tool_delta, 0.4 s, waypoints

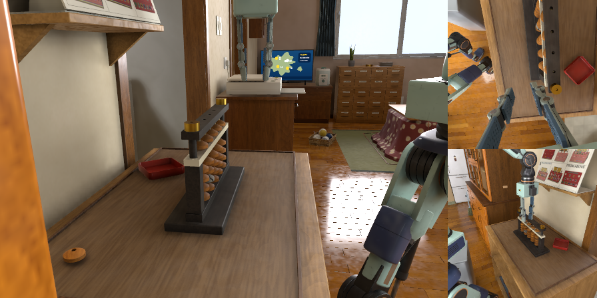R 71 60 868, 1 100 -1, -100 1 2, 37. Base. Camera 339, 0 27 96, 100 2 0

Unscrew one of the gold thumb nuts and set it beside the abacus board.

R475548498499500600500 B500500500
